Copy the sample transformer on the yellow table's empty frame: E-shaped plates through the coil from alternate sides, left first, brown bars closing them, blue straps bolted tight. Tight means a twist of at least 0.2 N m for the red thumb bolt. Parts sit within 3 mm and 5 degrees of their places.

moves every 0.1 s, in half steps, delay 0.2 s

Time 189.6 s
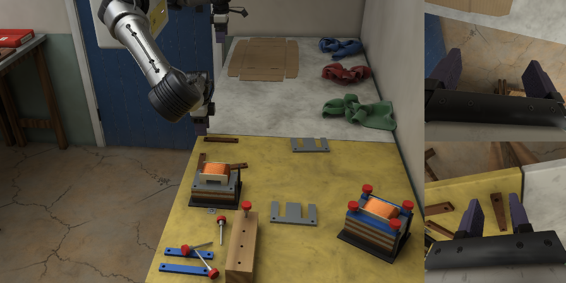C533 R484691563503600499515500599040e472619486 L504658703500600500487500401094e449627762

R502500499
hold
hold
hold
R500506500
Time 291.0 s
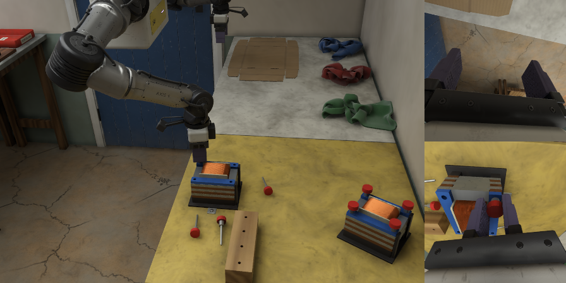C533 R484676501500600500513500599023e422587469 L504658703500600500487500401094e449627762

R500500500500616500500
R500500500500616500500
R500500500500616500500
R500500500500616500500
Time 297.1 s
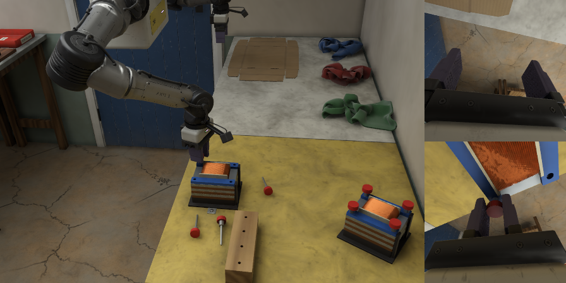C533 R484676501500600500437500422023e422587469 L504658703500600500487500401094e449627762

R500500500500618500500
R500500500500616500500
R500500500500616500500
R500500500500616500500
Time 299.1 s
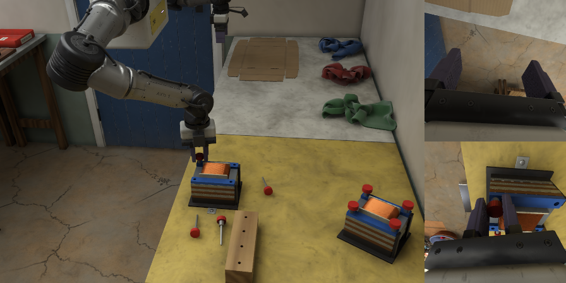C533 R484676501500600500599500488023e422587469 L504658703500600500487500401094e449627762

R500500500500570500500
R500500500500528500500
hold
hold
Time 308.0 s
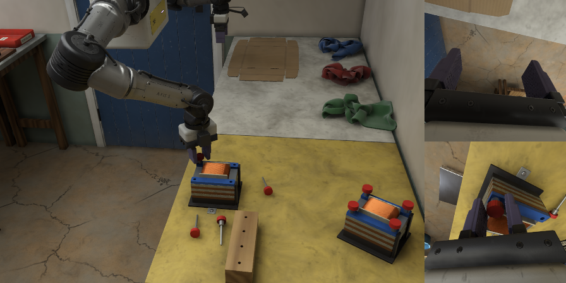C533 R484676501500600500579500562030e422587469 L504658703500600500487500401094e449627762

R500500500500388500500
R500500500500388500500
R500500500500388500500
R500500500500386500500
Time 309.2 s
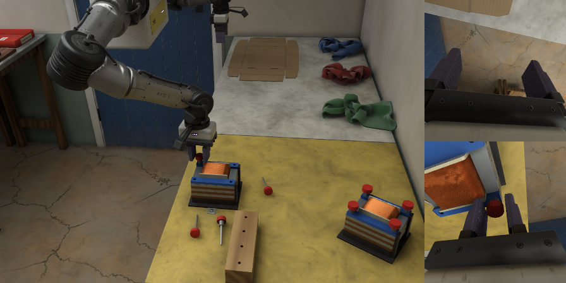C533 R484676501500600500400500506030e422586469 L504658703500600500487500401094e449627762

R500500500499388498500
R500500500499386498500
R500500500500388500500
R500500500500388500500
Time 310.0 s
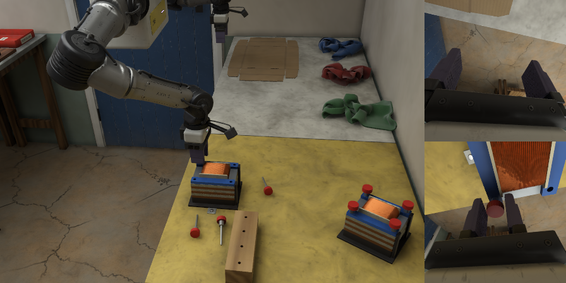C533 R484676501500600500497500400030e422586469 L504658703500600500487500401094e449627762

hold
R500500500500500500470
hold
hold
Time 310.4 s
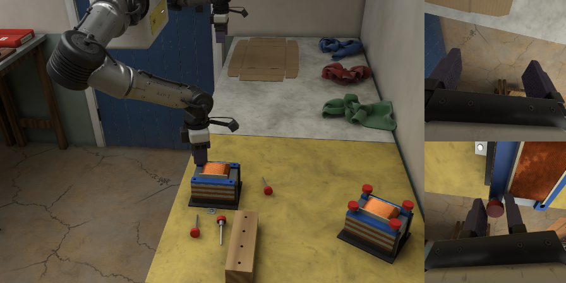C533 R484676501500600500518500402030e422586469 L504658703500600500487500401094e449627762

hold
hold
hold
hold
hold
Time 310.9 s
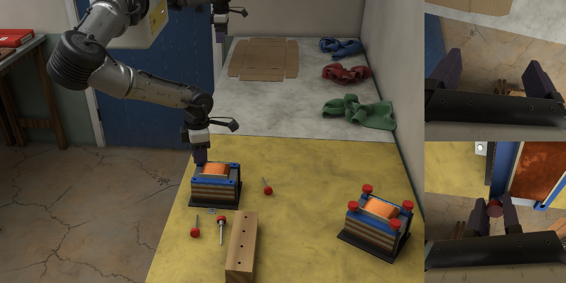C533 R484676501500600500517500402023e422586469 L504658703500600500487500401094e449627762

R500500500500544500500
R500500500500590500500
R500500500500612500500
R500500500500612500500
R500500500500612500500
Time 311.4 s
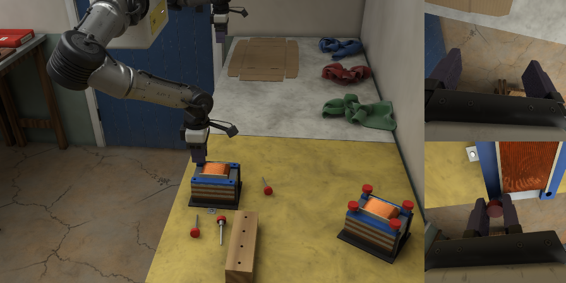C533 R484676501500600500468500405023e422586469 L504658703500600500487500401094e449627762

R500500500500614500500
R500500500500614500500
R500500500500614500500
R500500500500612500500
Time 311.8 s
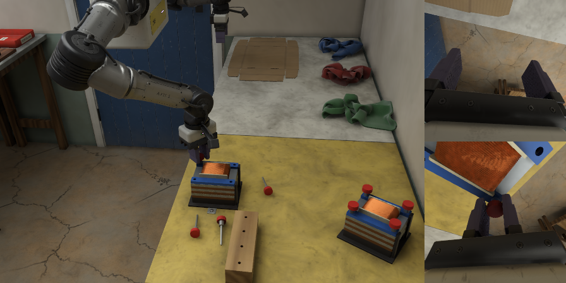C533 R484676501500600500409500458023e422587469 L504658703500600500487500401094e449627762

R500500500500612500500
R500500500500614500500
R500500500500614500500
R500500500500614500500
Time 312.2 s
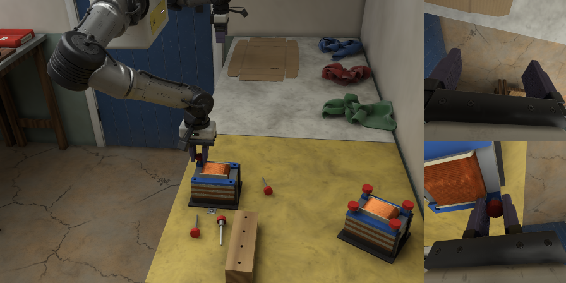C533 R484676501500600500407500536023e423587469 L504658703500600500487500401094e449627762

R500500500500614500500
R500500500500614500500
R500500500500610500500
R500500500500602500500
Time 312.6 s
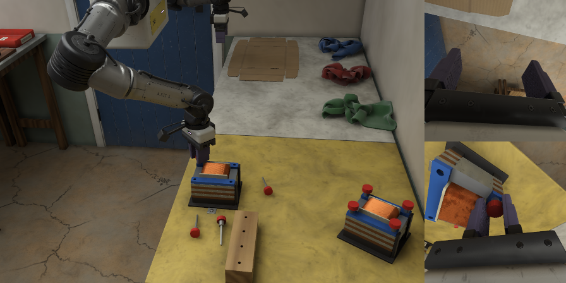C533 R484676501500600500461500592023e423587469 L504658703500600500487500401094e449627762

R500500500500590500500
R500500500500584500500
R500500500500582500500
R500500500500584500500
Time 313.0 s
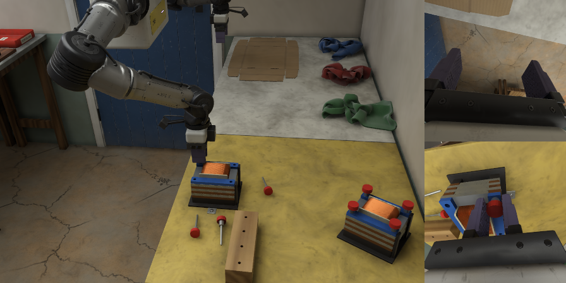C533 R484676501500600500525500597023e423587469 L504658703500600500487500401094e449627762

R500500500500584500500
R500500500500584500500
R500500500499582498500
R500500500499580498500
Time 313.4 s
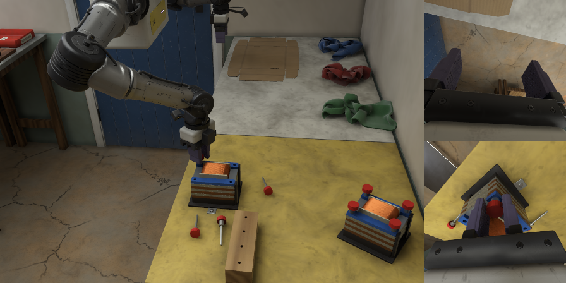C533 R484676501500600500574500567023e423587469 L504658703500600500487500401094e449627762

R500500500500582500500
R500500500502582499500
R500500500500582500500
R500500500500582500500
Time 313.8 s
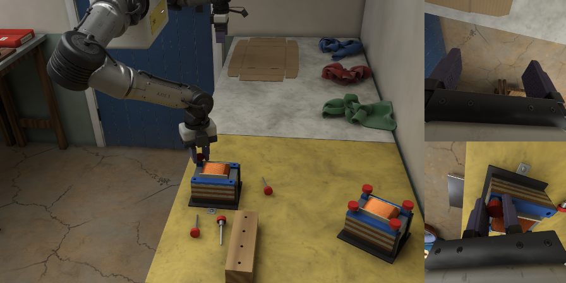C533 R484676501500600500599500517023e422586469 L504658703500600500487500401094e449627762

R501500502500578500500
R500500500500552500500
hold
hold
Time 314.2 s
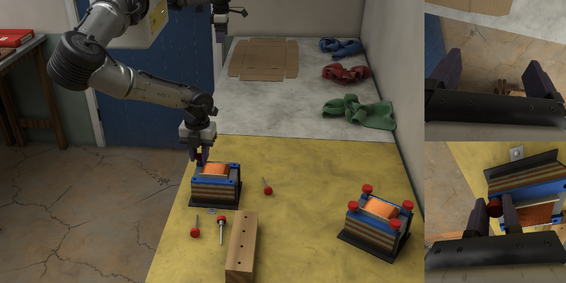C533 R484676501500600500595500468023e422587469 L504658703500600500487500401094e449627762

hold
R500500500500502500511
hold
hold
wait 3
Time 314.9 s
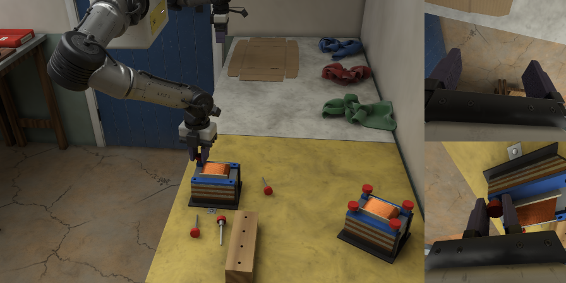C533 R484676501500600500594500467029e422587469 L504658703500600500487500401094e449627762

hold
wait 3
R500494500
R500484500
R500468500502498499500
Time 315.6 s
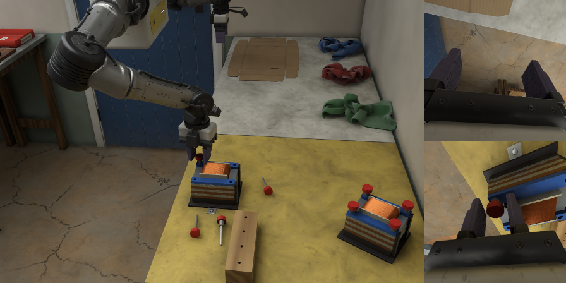C533 R484676501500600500594500466034e422586469 L504658703500600500487500401094e449627762

R503458501505496498503
R516454497512492497500
R532458494520488495500
R558466487525484493500
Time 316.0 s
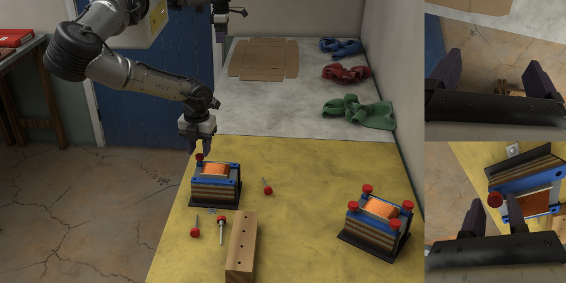C533 R485668501501600504595500469034e421580469 L504658703500600500487500401094e449627762

R579480482530482493500
R594498479532480494500
R600516479532478494500
R594538479533478496500
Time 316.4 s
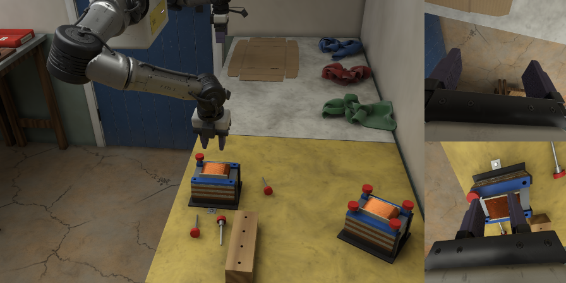C533 R500664497504597524598501481037e424589468 L504658703500600500487500401094e449627762

R587556483531480497500e571624527
R578570484532480499500
R576576483532480499500
R566576486529480500500
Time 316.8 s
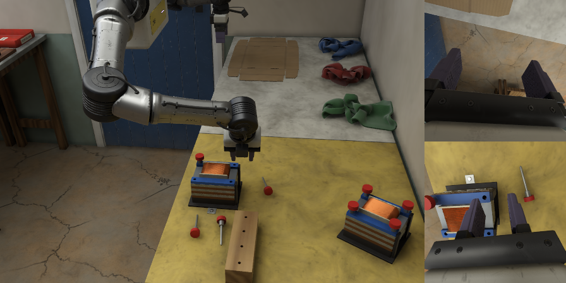C533 R518674493501588547600501496037e438614474 L504658703500600500487500401094e449628762

R556566488524482500500
R540548491517488499500
R525530493509494500500
R509516496503496501500
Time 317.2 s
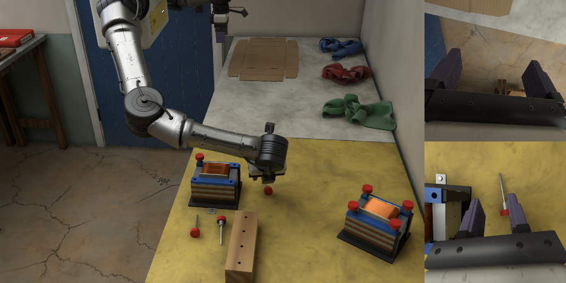C533 R530686491495577563600500508037e457629484 L504658703500600500487500401094e449627762

hold
R499502498
hold
hold
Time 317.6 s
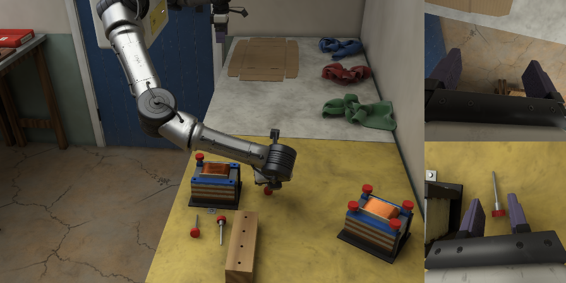C533 R531688490493576564599500510037e460630486 L504658703500600500487500401094e449627762

R500504500
R500512500
R500522500
R500528500
R500526500
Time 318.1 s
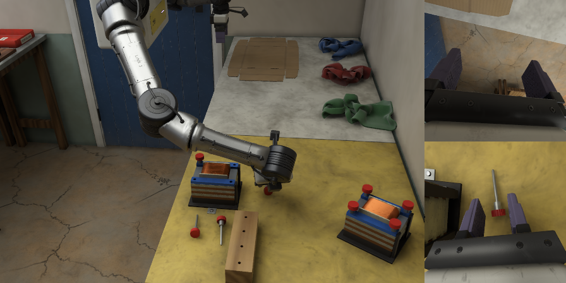C533 R531691490493576564599500510037e461631487 L504658703500600500487500401094e449628762

R500524500
R500518500
R502514499
hold
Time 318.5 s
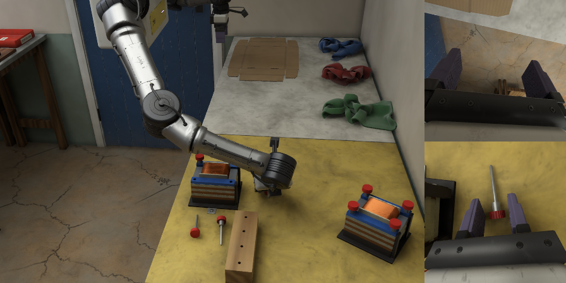C533 R531696490493576564599500510037e463633489 L504658703500600500487500401094e449628762

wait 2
R500500500500500500463
hold
R500500500
hold
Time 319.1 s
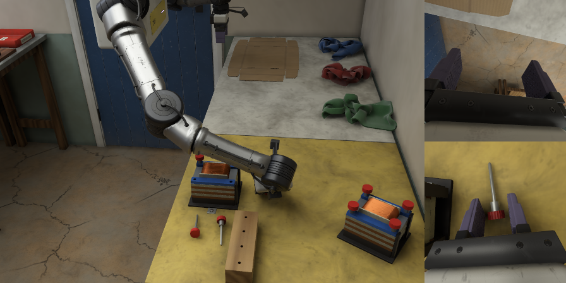C533 R531697490493576564599500510037e464633490 L504658703500600500487500401094e449628762

hold
hold
hold
hold
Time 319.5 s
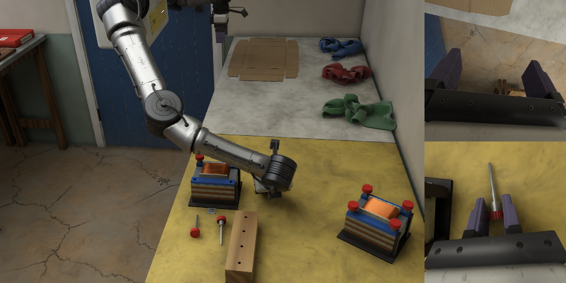C533 R531697490493576564599500510023e464633490 L504658703500600500487500401094e449628762

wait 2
R500494500
R498486501498498501500
R497478499495490498500
R497472497494482496500
R496468495489470494500
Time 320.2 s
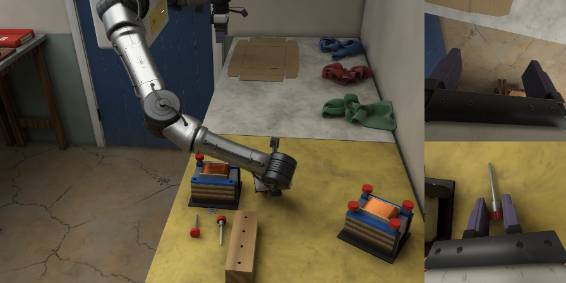C533 R531694490492577563599500513023e462632488 L504658703500600500487500401094e449628762

R495468494483458492500
R494466492480446489500
R491464491477438488500
R491460491476432487500
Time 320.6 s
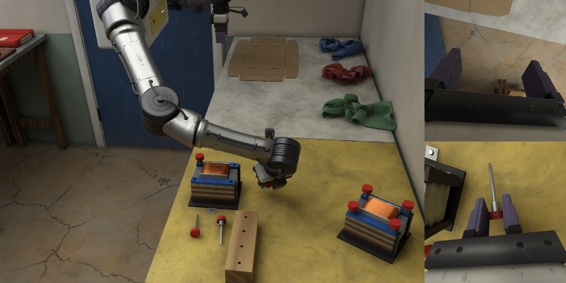C533 R530688489481584550591497540023e462628486 L504658703500600500487500401094e449628762

R493460490477432482500
R496460491479432479500
R498460490483432477500e476464476
R499458492487432475500
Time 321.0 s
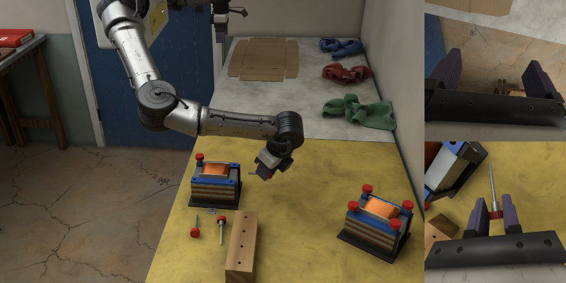C533 R529679487474594523561497579023e460622482 L504658703500600500487500401094e449628762

R499456492490434474500
R499458494494434472500
R500458496496432471500
R501458497500432471500
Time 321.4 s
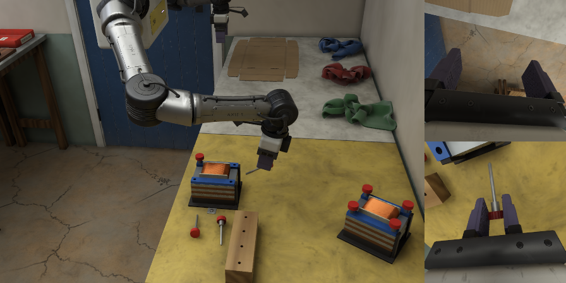C533 R528671485486599505517497599023e454615477 L504658703500600500487500401094e449627762

R501460497503434472500
R496462495507432473500
R491468495510432474500
R483476492514432474500
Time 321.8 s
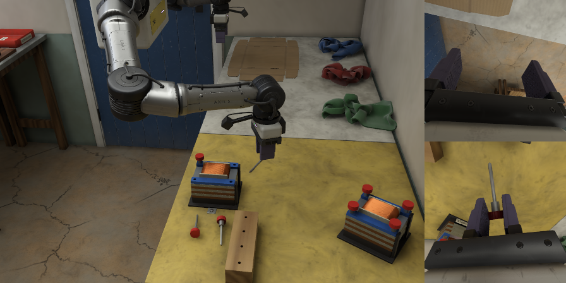C533 R528662485504600504468497595023e445608473 L504658703500600500487500401094e449627762

R478482490517432475500
R470490487521432478500
R466494487521434479500
R463498486525432482500
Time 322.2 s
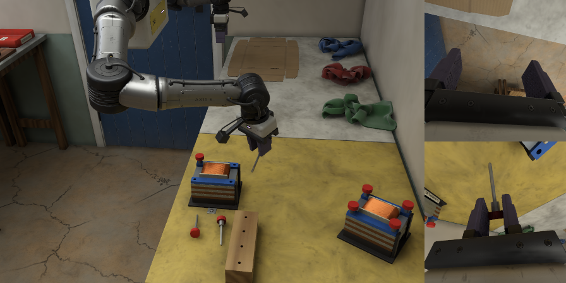C533 R524658483516596521427497568023e436601470 L504658703500600500487500401094e449627762

R460498485527432486500
R460500485526432490500
R458500486527430492500
R459506488529432496500
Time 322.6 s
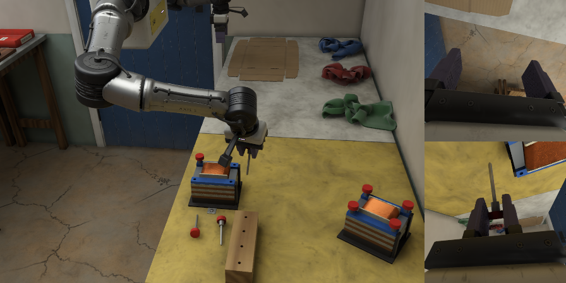C533 R516658480510589545404498526023e432599469 L504658703500600500487500401094e449627762

R461508487528436498500
R467510491524444500500e536532508
R474512492519454503500e535526508
R484510494512468503500
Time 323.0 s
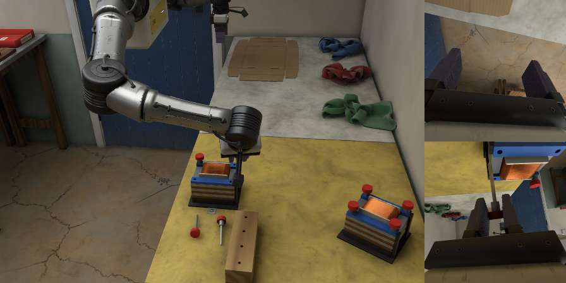C533 R508659477488578561402500481023e437605471 L504658703500600500487500401094e449627762

R489506496507480501500
R495504498503490501500
hold
hold
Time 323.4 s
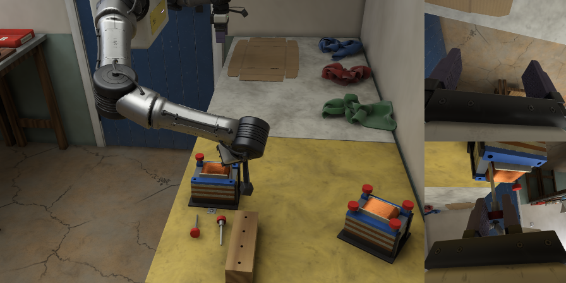C533 R505661476477574563406500465023e440608472 L504658703500600500487500401094e449627762

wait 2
R500502500
R500504500
R500508500
R500510500
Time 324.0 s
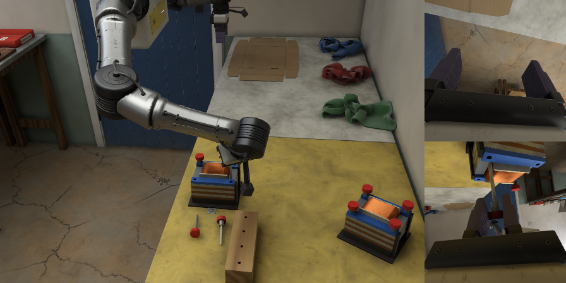C533 R505661476477574563406500465023e441608472 L504658703500600500487500401094e449627762

R500512500
R500512500
R500512500501500502500
R500512500
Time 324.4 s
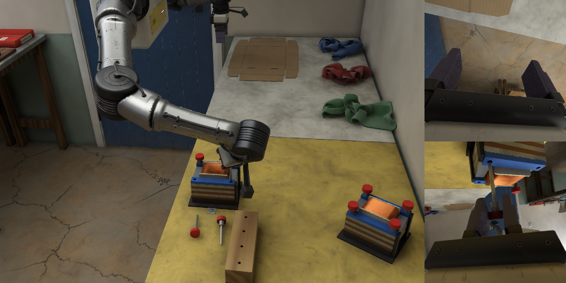C533 R505663476477574563406500465023e441609472 L504658703500600500487500401094e449627762

R501512502
R500512500
R500512500
R500512500
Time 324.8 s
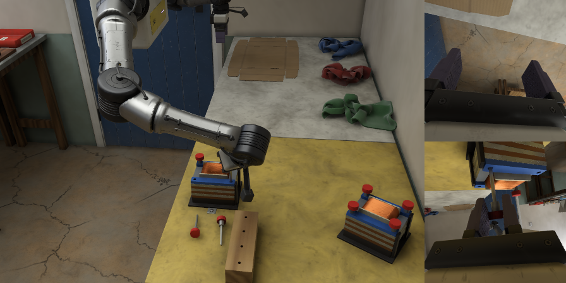C533 R505666476476573563406499465023e442610473 L504658703500600500487500401094e449627762

R500512500
R500512500
R500512500
R500510500
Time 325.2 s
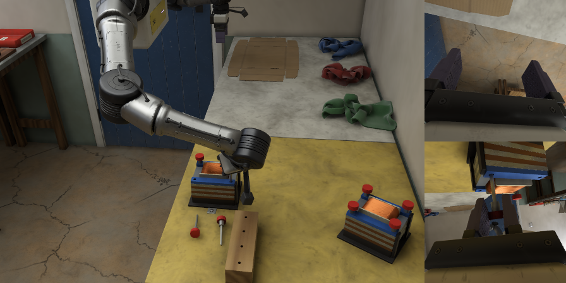C533 R505668476476573563406499465023e443612473 L504658703500600500487500401094e449627762

R500510500
R500512500
R500512500
R500512500
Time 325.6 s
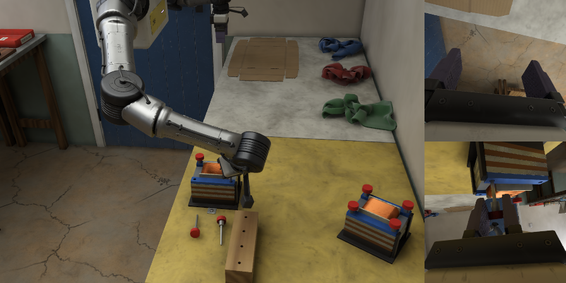C533 R505671476476573563406499465023e443613474 L504658703500600500487500401094e449627762

R500512500
R500512500
R500512500
R500512500
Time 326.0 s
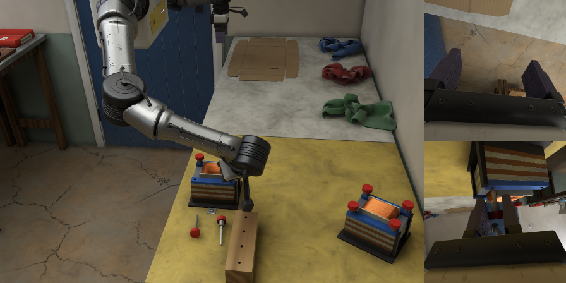C533 R505673476476573563406499465023e444614474 L504658703500600500487500401094e449627762

R501512502
R501512502
R500510500
R500508500500500500500
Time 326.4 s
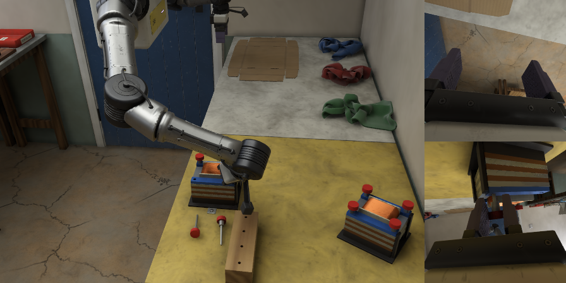C533 R505676476476574563406499465023e444615475 L504658703500600500487500401094e449627762

hold
R500502500
hold
hold
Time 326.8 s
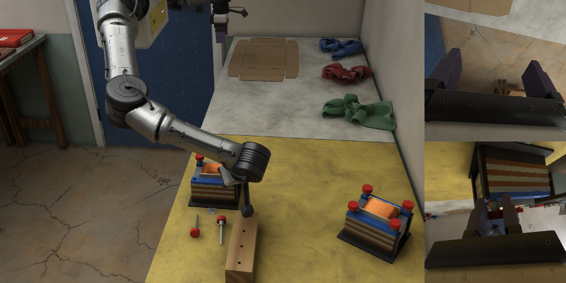C533 R505677476476574563406499465023e445616475 L504658703500600500487500401094e449627762

R501500502500500500510
R501500502500500500508
hold
hold
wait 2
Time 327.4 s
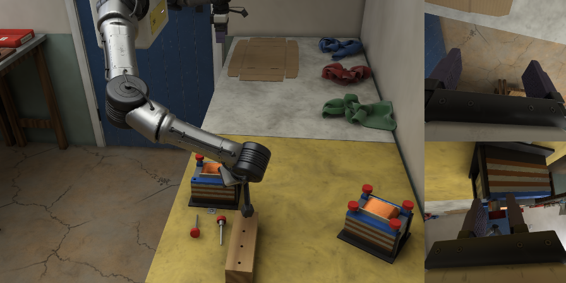C533 R505677477476574563406499465031e445616475 L504658703500600500487500401094e449627762

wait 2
R501494497
R501486493
R504476485
R507468481499496498505
